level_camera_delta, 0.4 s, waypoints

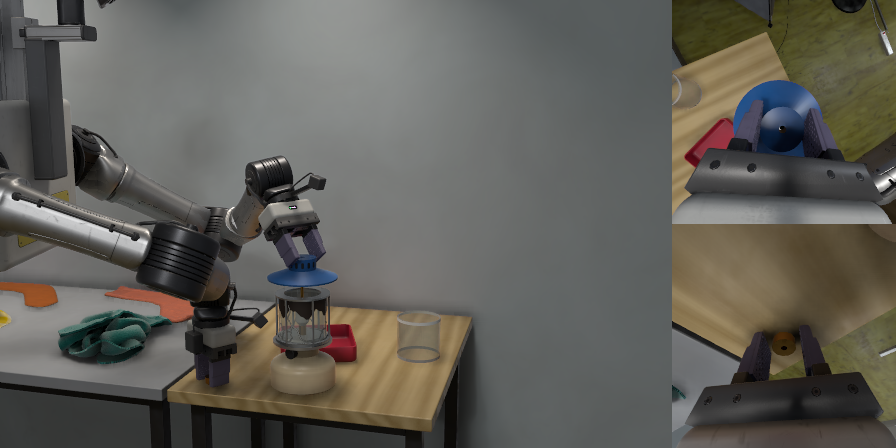R -238 545 1423, 0 100 0, 65 0 -76, 38. L -60 310 1419, 40 78 -48, -77 0 -64, 49. Base. Camera 562, 0 18 98, 100 1 0

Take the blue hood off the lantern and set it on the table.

R501491500499500499500 L499451544500499499490 B500499500
